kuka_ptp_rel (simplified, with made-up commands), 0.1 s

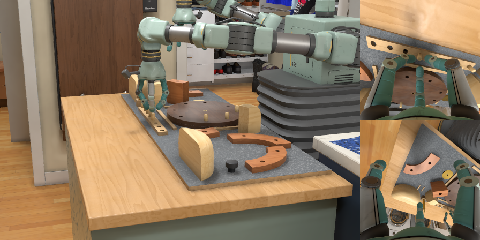R joints 121 62 -96 105 -120 135 85, 423 -358 204, 0 0 -100, 0 100 0, 142, tips 0 -82 147, 71 41 147, -71 41 147. L joints 97 -1 -97 39 -116 111 -41, 639 23 69, 0 0 -100, 71 -71 0, 24, tips 0 20 147, 17 -10 147, -17 -10 147. Torso joints 279. Base. Camera 975 1565 479, -26 -93 -28, -96 27 0

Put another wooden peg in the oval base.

L: GRIP(24.3)
